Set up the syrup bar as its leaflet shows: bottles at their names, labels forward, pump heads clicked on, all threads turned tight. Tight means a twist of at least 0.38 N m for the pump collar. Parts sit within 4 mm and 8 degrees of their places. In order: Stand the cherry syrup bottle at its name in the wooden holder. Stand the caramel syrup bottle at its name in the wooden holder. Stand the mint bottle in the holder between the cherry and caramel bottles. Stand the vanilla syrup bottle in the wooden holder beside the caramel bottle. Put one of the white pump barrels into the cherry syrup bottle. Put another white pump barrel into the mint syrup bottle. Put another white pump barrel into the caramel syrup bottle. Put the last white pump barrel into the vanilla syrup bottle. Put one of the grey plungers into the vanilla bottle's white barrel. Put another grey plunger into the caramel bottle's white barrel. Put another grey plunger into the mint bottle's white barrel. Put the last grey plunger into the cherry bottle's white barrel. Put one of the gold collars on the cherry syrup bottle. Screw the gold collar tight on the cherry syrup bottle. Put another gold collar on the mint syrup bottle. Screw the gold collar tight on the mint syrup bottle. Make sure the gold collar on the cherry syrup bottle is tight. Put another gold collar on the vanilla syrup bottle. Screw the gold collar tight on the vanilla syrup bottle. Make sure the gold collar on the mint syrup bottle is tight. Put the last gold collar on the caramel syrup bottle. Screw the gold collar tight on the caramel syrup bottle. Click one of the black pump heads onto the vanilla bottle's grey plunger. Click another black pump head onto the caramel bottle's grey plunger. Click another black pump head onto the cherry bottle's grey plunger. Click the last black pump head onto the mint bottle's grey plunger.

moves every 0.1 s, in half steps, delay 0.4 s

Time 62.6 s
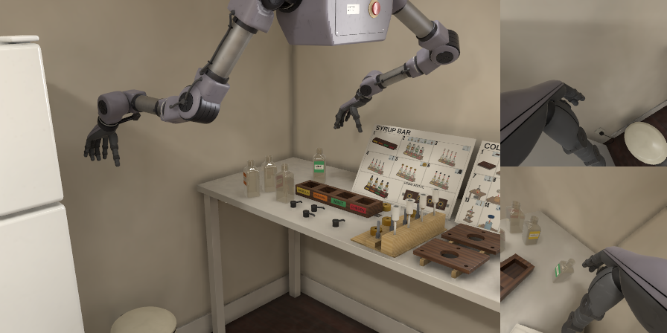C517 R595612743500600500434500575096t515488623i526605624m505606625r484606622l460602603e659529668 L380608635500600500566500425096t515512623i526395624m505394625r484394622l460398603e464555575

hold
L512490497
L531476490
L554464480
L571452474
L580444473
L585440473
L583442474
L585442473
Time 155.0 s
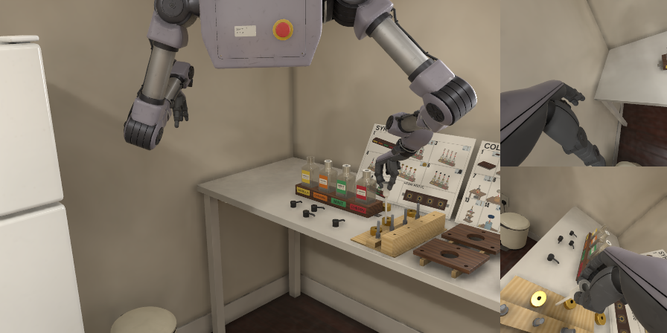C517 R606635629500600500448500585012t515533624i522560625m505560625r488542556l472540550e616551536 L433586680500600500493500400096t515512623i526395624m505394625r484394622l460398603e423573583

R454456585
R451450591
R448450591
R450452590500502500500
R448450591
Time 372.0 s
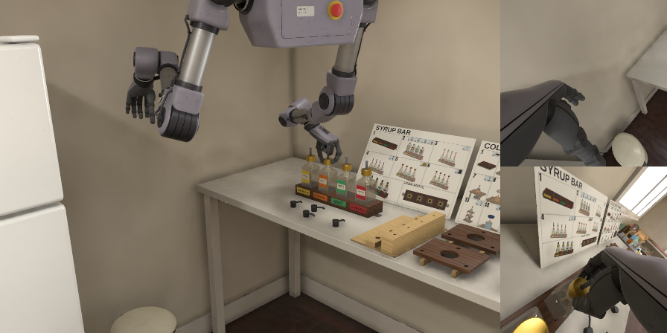C517 R569634706500600501590501456029t515524624i523570625m505568625r488543556l472540551e566565640 L412576650500600500544500410096t515512623i526395624m505394625r484394622l460398603e452563561

Rt501504499i500497499m500498499
Rt499500500i500501500m500499500
R500500500500498500500t500499500m500501500
R500500500500496500500
R500500500500492500500i500501500m500501500
R500500500500484500500t500498500i500503500m500503500
R500500500500466500500t500494500i501506500m500507500r500499503l500499502
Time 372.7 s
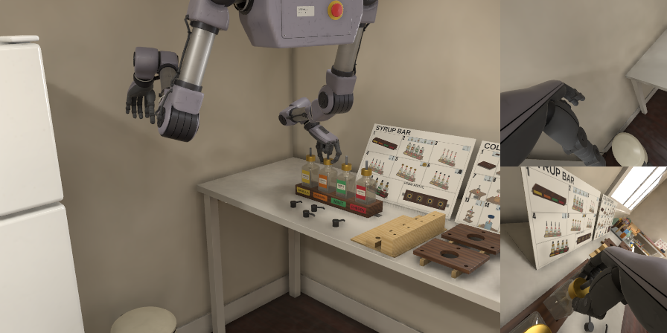C517 R569634706500600500587500451033t514522624i523571625m505569625r488543556l472540551e566565642 L412576650500600500544500410096t515512623i526395624m505394625r484394622l460398603e452563561

R500500500500444500500m500507500r500498506l500499504
R500502500500420500500t500497500i500502500m500504500r500497507l500499505
R499502498500400500500r500499506l500499505
R501500498502392499500r500500504l500499504
R501500498502388499500r500500503l500499503
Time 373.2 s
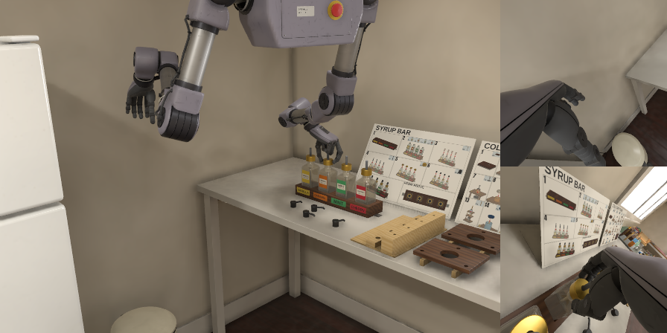C517 R569634706500600500597500474044t515518624i523577625m505576625r488541559l472539553e566566636 L412576650500600500544500410096t515512623i526395624m505394625r484394622l460398603e452563561

R500500500502388499500
R500500500502390501500r500500501
R500500500501388502500l500500501
R502498499501390502500
R500498500501386502500
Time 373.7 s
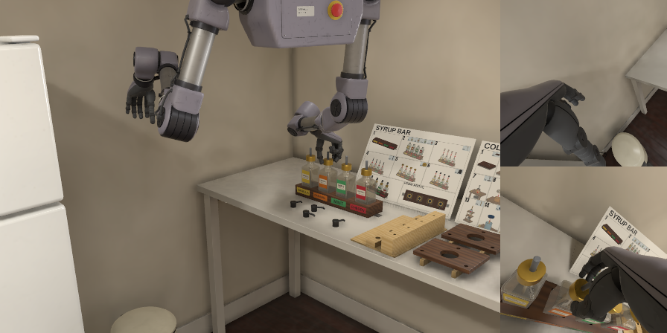C517 R569634706501600499583500556045t515517624i523577625m505577625r489540565l473538559e572568618 L412576649500600500544500410096t515512623i526395624m505394625r484394622l460398603e451563561

R502498499501388502500
R501498502501388502500
R501498502501388504500
R501498502499386504500
R501498502499388502500
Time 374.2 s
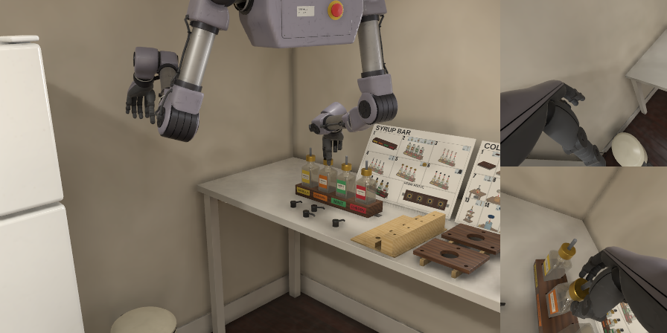C517 R569634705501600499497501600045t515517624i523577625m505577625r489540566l473538560e591566606 L412576650500600500544500410096t515512623i526395624m505394625r484394622l460398603e451563561

R498498501499390502500
R498498501497390503500
R498498501497388503500
R499496502496386501500
R498496501496388501500
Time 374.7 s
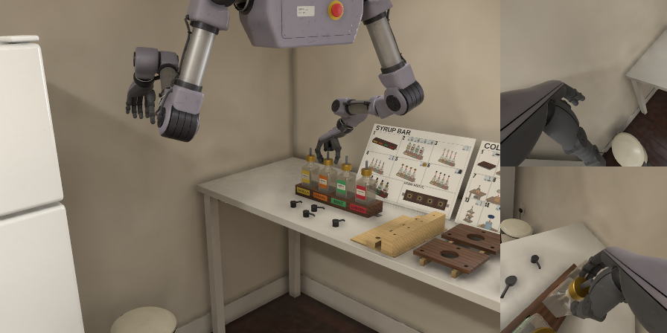C517 R570634706502600501413501549045t515517624i523577625m505577625r489540566l473538560e613561620 L412576650500600500544500410096t515512623i526395624m505394625r484394622l460398603e452563561

R498498501496392501500
R498498501496410501500
R498496501498436499500
R499498498498466499500
hold
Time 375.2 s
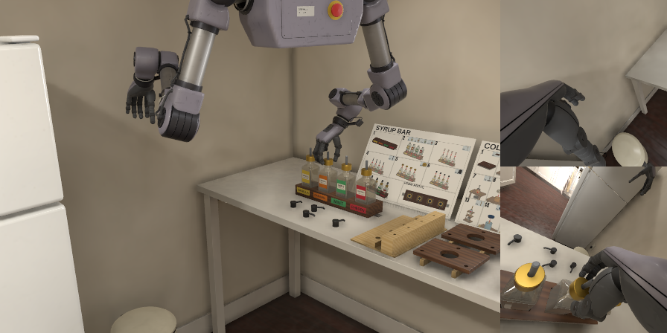C517 R570634706500600501417501445045t515517624i523577625m505577625r489540566l473538560e603561647 L412576650500600500544500410096t515512623i526395624m505394625r484394622l460398603e452563561

R500500500498498499500
hold
hold
Rt500501500i500498500m500499500
Rt500505500i499495500m500495500
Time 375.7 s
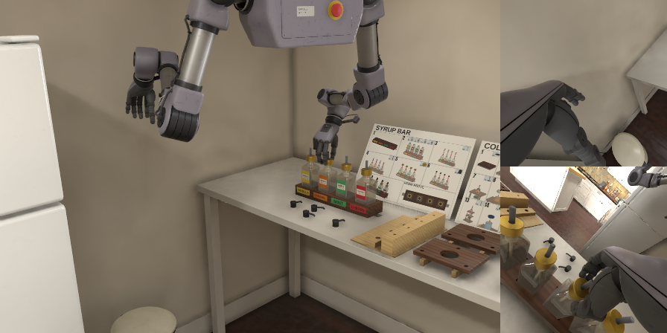C517 R569634705500600500437500423045t515517624i523577625m505577625r489540566l473538560e595561652 L412576650500600500544500410096t515512623i526395624m505394625r484394622l460398603e452563561

R500500500500502500500t500508500m500492500
R500500500502504499500t500504500i499495500m500496500
R500500500500508500500t500503500i499495500m500496500
R500500500500514500500t501500500i500499500m500499500
R501500502500530500500t502514497i500494498m500493498r500500499l500500499
R502500499500550500500t503528491i499487496m500488495r500500497l500500497
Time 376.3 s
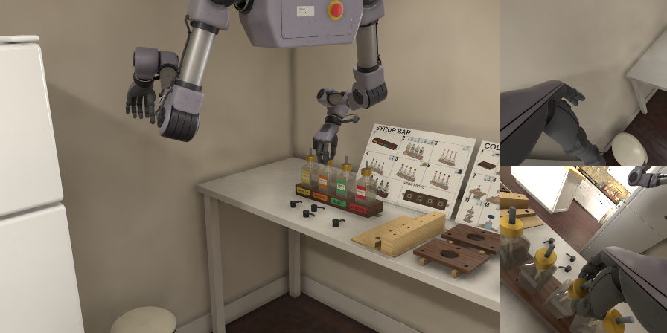C517 R569634706500600500436500423035t515522624i523572625m505571625r489540566l473538560e595561652 L412576650500600500544500410096t515512623i526395624m505394625r484394622l460398603e452563561

R502502499500578500500t504537486i499482494m500483493
R500500500502600501500t504535487r500500497
R500500500502612501500t505535487i498481495m500483494r500500497l500500498
R499500498501614502500l500500498
R500500500501614502500t506533487r500500497l500500498
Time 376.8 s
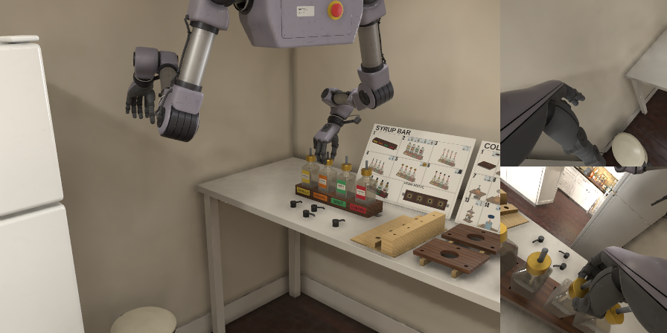C517 R569634706501600500417501444030t514525624i523570625m505569625r489540564l473538558e604561646 L412576650500600500544500410096t515512623i526395624m505394625r484394622l460398603e451563561

R500502500502612501500t505530489i499483495m500485494l500500498
R500502500504612501500t505527491i499485496m500487495r500501497l500501498
R498500501504612499500t504525492i499486496m500488496l500501498
R498500499502610499500t504523493i499487497m500489496r500501498l500501498
R498502501502608499500t503522494i499488497m500490497r500501498l500501498
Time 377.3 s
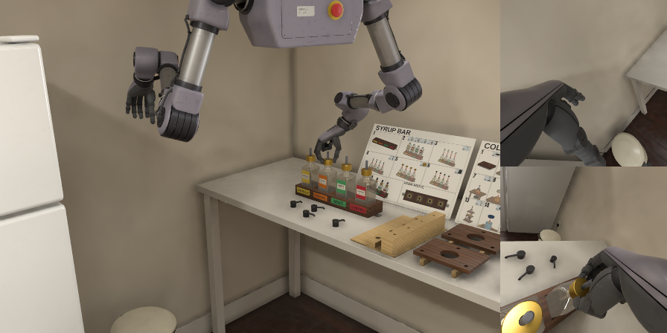C517 R569634706501600499408501540029t514525624i523570625m505569625r489540560l473538555e615560624 L412576650500600500544500410096t515512623i526395624m505394625r484394622l460398603e451563561

R498502501501608498500t503521494
R498502501501610498500r500501499l500501499
R498502501503612497500i499489497r500501500
R498500501501612498500t504523493i499488497
R498500501501612498500t504524493i499487497m500489496
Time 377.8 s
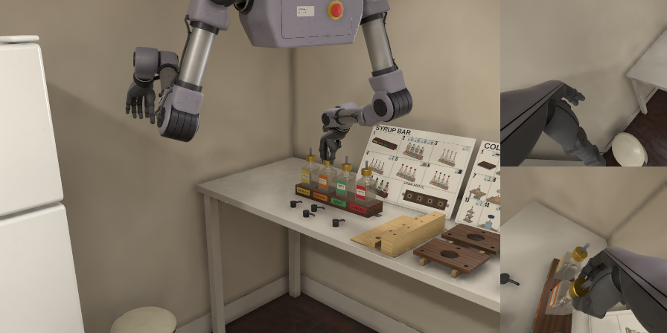C517 R569634706499600499475501597030t514525624i523570625m505569625r488541557l472539552e600564608 L412576649500600500544500410096t515512623i526395624m505394625r484394622l460398603e452563561

R499500502499612496500t504525492m500488496
R499500502499612496500
R499500502499614498500
R500500500499614498500
R500500500498610499500
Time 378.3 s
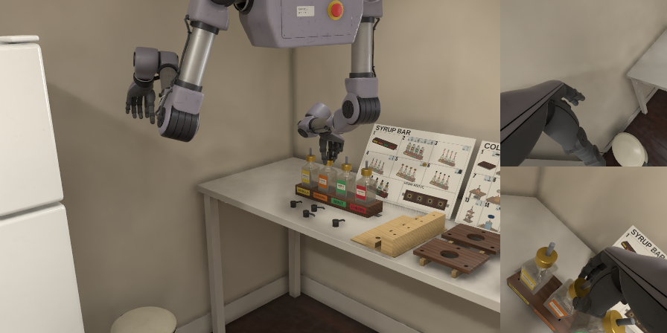C517 R569634705499600500568501573030t514524624i523570625m505569625r488543556l472540551e578567611 L412576650500600500544500410096t515512623i526395624m505394625r484394622l460398603e452563561

R501500502498590499500
R501500502498570499500t504524493m500489496
R500500500498538499500
R500500500498516501500
Rt504523493i499488496
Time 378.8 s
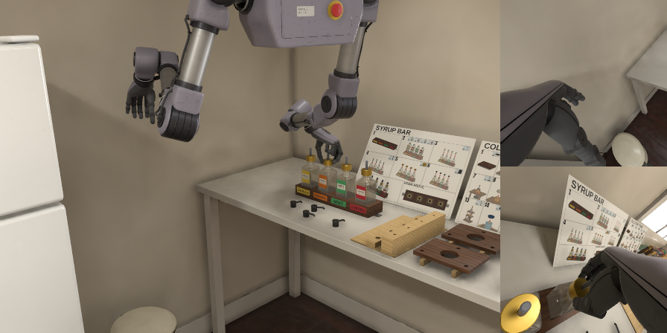C517 R569634706499600501598501482030t514525624i523570625m505569625r488543556l472540551e566567634 L412576650500600500544500410096t515512623i526395624m505394625r484394622l460398603e452563561

hold
Rt504518495i499491497m500492497
Rt501507499i500496500m500497499
Rt499500500i500500501m500501500
R500500500500498500500t500499500
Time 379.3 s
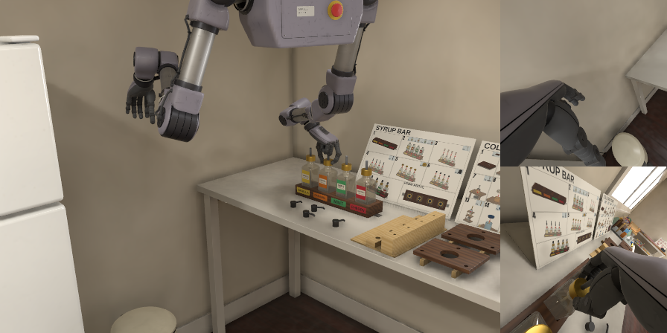C517 R569634706500600501587500451030t514524624i523570625m505569625r488543556l472540551e566565642 L412576650500600500544500410096t515512623i526395624m505394625r484394622l460398603e452563561

R500500500500496500500i500501500
R500500500500492500500t501500500m500501500
R500500500500484500500t500498500i500503500m500503500
R500502500500466500500t500494500i501506499m500507500r500499502l500499502
R500502500499448498500m500507500r500499505l500498505
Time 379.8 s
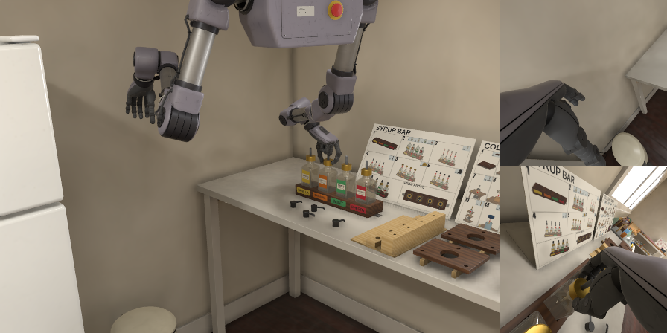C517 R569634706500600500587500452033t514522624i523571626m505570625r488543556l472540551e566565642 L412576650500600500544500410096t515512623i526395624m505394625r484394622l460398603e452563561

R499500498500430500500t501497500i500502500m500503500r500499505l501498506
R499500498500416500500r500499506l500499505
R501500498502408499500r500499505l500499504
R500500500502406499500r500499504
R500500500502406499500
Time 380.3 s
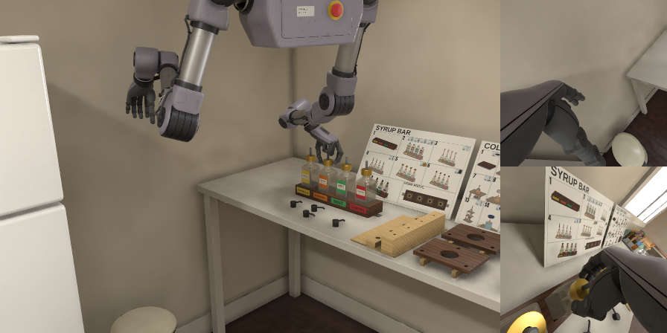C517 R569634706500600500598500479045t514517624i523577625m505577625r488542559l473539554e566567633 L412576650500600500544500410096t515512623i526395624m505394625r484394622l460398603e452563561

R500500500500406500500
R502500499501406502500
R500500500502408501500
R502500499502420501500
R500500500501438502500
